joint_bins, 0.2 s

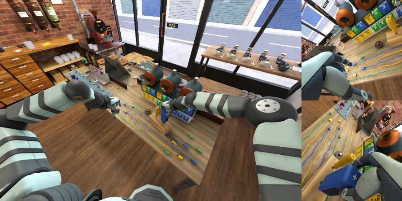R joints 111 14 49 86 23 -3 -53, 579 -4 1012, -1 2 -100, 74 67 0, 36, tips 6 11 103, 19 59 104, 6 61 104, -8 32 49. L joints 105 65 96 125 84 16 -31, 468 270 1110, -1 0 -100, -100 -1 1, 49, tips 13 2 105, 13 -81 106, 5 -37 62, -9 -34 55. Torso joints 829. Base. Head 10 45. Camera 136 16 1564, 69 12 -71, 17 -98 0

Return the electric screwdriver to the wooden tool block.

128 128 128 128 128 128 128 115 126 114 130 128 134 130 128 135 130 128 128 128 128 128 128 128 128 128 128 155 128 128 128 128 128 128 128 128 128 128 128 128 128 128 128 128 128 128
